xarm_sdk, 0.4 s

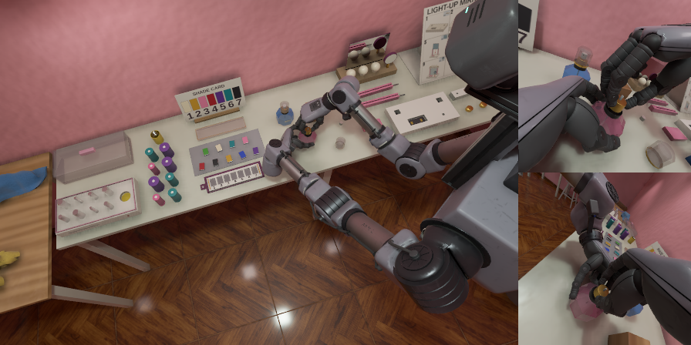R 567 -99 88, 6 9 -99, 59 80 11, 18, tips 15 30 123, 22 63 125, 5 63 125, -11 41 62, -27 38 56. L 570 -99 37, -41 -78 -47, -89 46 0, 61, tips 15 -8 124, 24 -85 126, 5 -84 125, -12 -43 55, -28 -40 51. Base. Camera 164 462 1148, 36 -26 -90, -72 -69 -9
right.set_servo_cartesian([567.1, -99.2, 87.7, 174.0, -0.2, 143.5])
right.set_gripper_position(157)
right.move_thumb(14.6, 30.3, 123.5)
right.move_index(21.9, 63.3, 124.9)
right.move_middle(5.0, 62.9, 124.6)
right.move_ring(-11.4, 40.7, 62.2)
right.move_little(-27.2, 38.0, 56.4)
left.set_servo_cartesian([569.6, -99.1, 37.2, 179.4, -62.0, -116.9])
left.set_gripper_position(541)
left.move_thumb(15.0, -8.3, 124.3)
left.move_index(23.9, -84.6, 125.6)
left.move_middle(5.0, -84.3, 124.8)
left.move_ring(-11.8, -43.3, 55.4)
left.move_little(-27.8, -40.2, 51.0)
base.move(0.0, 0.0, 0.0)

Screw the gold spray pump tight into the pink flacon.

right.set_servo_cartesian([567.9, -100.0, 87.9, 174.0, 0.0, 146.1])
right.set_gripper_position(197)
right.move_thumb(14.5, 27.7, 123.6)
right.move_index(22.0, 65.0, 125.1)
right.move_middle(5.0, 64.6, 124.9)
right.move_ring(-11.4, 40.4, 64.6)
right.move_little(-27.2, 38.0, 57.7)
left.set_servo_cartesian([570.3, -99.5, 37.2, 179.4, -61.9, -116.8])
left.set_gripper_position(408)
left.move_thumb(17.0, -31.2, 121.5)
left.move_index(23.9, -74.5, 125.3)
left.move_middle(4.0, -72.3, 122.2)
left.move_ring(-11.7, -43.3, 55.3)
left.move_little(-27.6, -40.3, 51.0)
base.move(0.1, 0.1, 0.0)
